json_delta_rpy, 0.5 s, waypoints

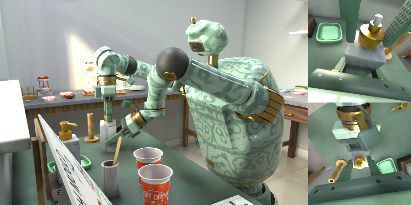R 570 -59 929, 1 -1 -100, 4 100 -1, 43. L 573 -60 841, 83 -15 -54, -18 -98 0, 58. Base. Camera 712 852 1171, -32 -92 -20, -94 33 0

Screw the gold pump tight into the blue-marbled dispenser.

{"right": {"position": {"x": 0.8, "y": -0.4, "z": 1.1}, "rotation": {"roll": -0.2, "pitch": 0.9, "yaw": 64.2}}, "left": {"position": {"x": -0.1, "y": -0.1, "z": -0.6}, "rotation": {"roll": -0.1, "pitch": -0.1, "yaw": 0.0}, "grip": 0.43}, "base": {"forward": 0.2, "left": -0.1, "turn_left": 0.0}}
